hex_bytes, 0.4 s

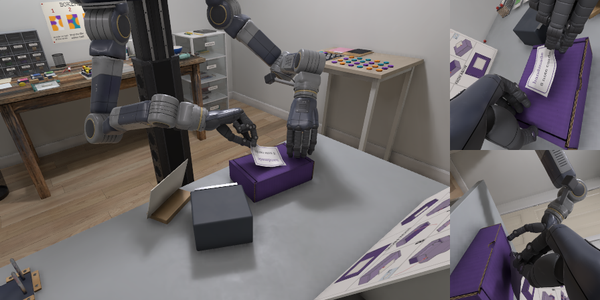R 49 363 661, 65 71 -29, 70 -41 59, 0, tips 16 47 122, 25 48 125, 6 49 125, -10 43 56, -22 42 51. L 170 397 682, 0 100 -1, 31 1 95, 30, tips 15 -24 124, 21 -69 125, 3 -70 125, -12 -70 121, -28 -72 109. Base. Camera 473, -2 50 87, 100 5 0

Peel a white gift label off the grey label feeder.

7E18267F37EB7E87B1FFF80D81F7EF7F37F37EE7FD7F77FC8008008008087FD803800800800800800800A96800800800800800800800800800800800800800800800800800800
